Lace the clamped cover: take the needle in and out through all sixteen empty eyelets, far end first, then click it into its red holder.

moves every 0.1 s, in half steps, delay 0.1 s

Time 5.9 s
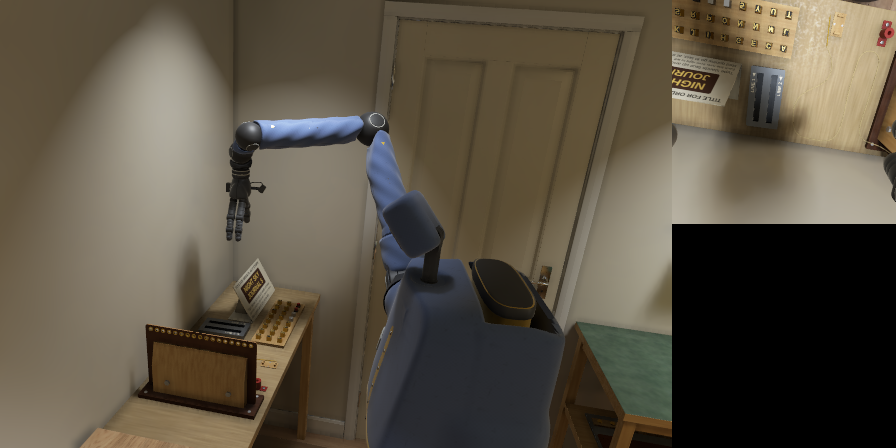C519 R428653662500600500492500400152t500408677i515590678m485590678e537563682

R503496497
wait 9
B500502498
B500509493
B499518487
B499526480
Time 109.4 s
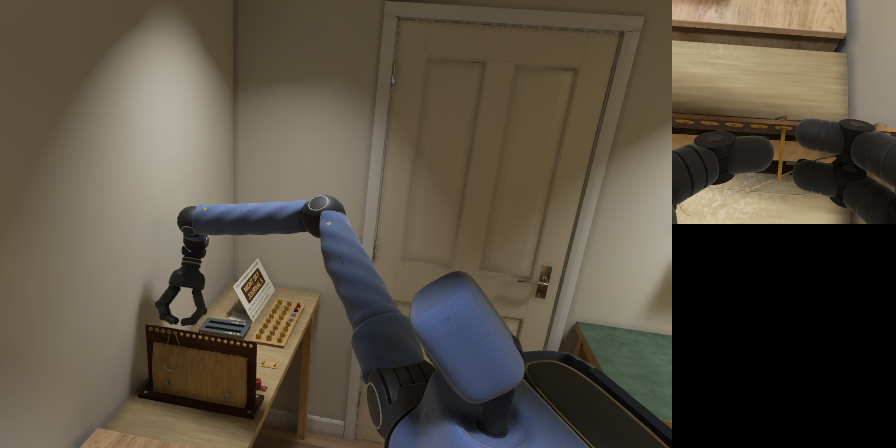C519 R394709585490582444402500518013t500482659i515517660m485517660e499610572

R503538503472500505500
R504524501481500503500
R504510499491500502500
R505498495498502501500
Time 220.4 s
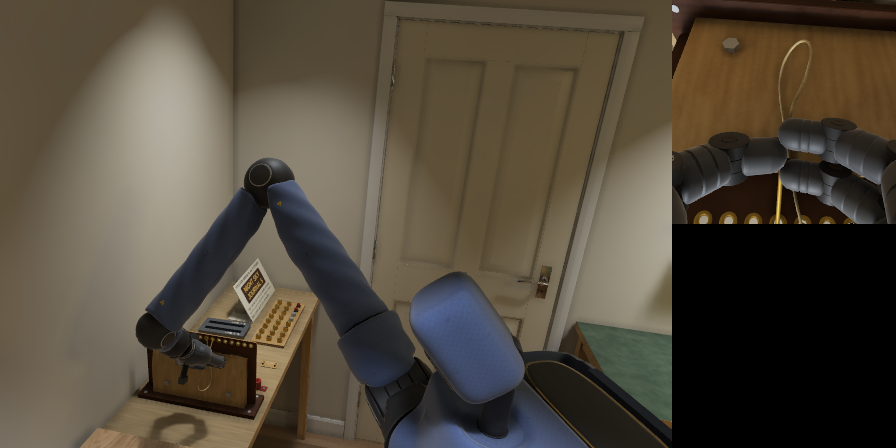C519 R420722561513570570402500518000t500490658i515505659m485508660e467575531

R503466511511500499500
R507464522513500499500
R508464525513500497500
R508468527515500498500
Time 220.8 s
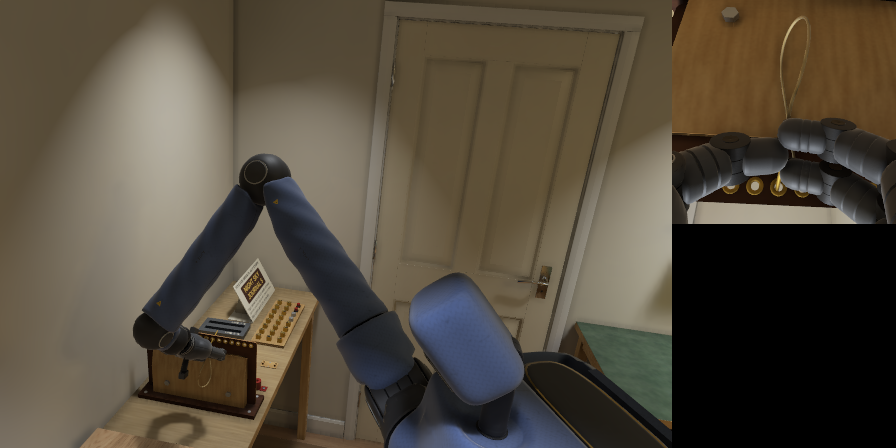C519 R421715566514564576402500518000t500491657i515505659m485508661e466572527

R508476527513502497500t500502499
R507484520509502498500
R505490512i500498500
R503494505t500501500i500499500
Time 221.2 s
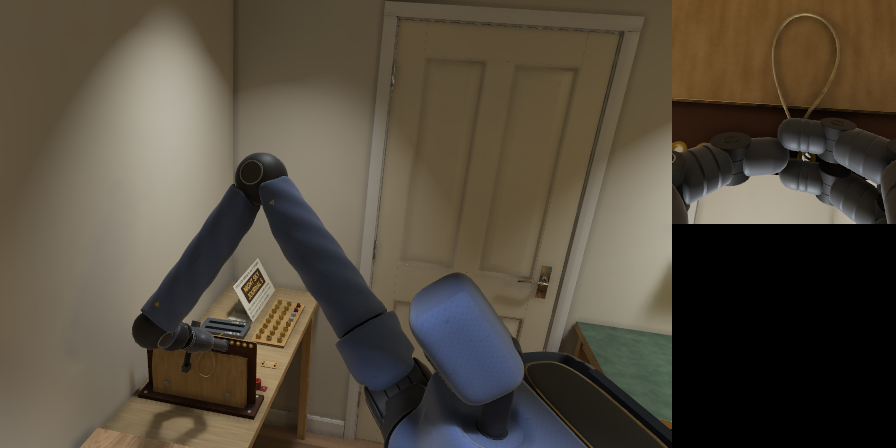C519 R422712570515559579402500518000t500491657i515505659m485508661e465571525

hold
R502496499502500500500t500500501m500498499
hold
hold
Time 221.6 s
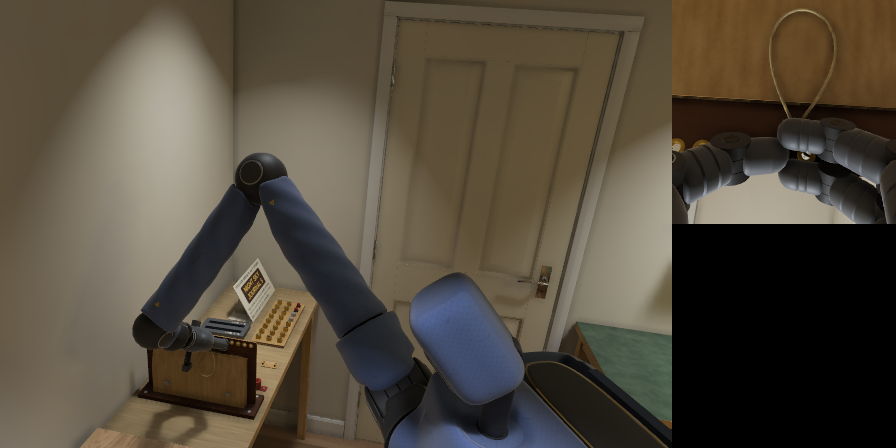C519 R422712571515558580402500518000t500491658i515505659m485507660e465571525

hold
Rt500501499
hold
Rt500498499i500503500m500501499
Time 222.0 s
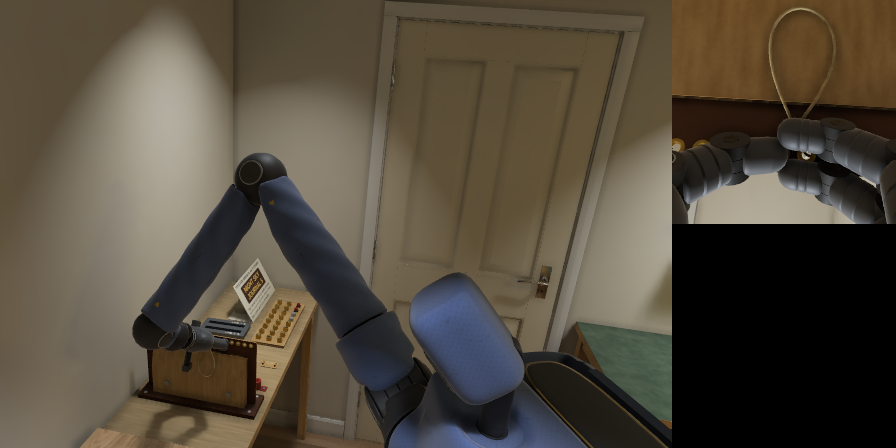C519 R422712571515558580402500518000t500491658i515505659m485507660e464572525

Rt500494501i500508501m500506500
Rt500491501i500511501m500510500
Ri500509501
hold
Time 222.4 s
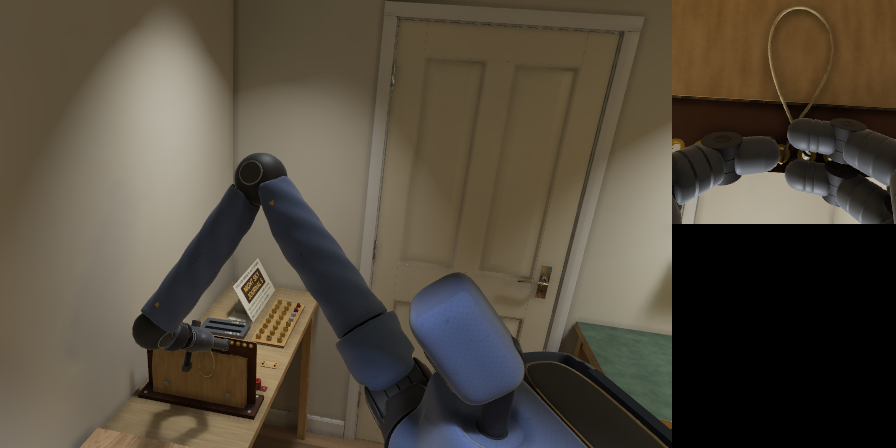C519 R422712571515558580402500518007t500484659i515513660m485514660e464572525

hold
hold
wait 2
R503496497498500501500
R503490497489498501500
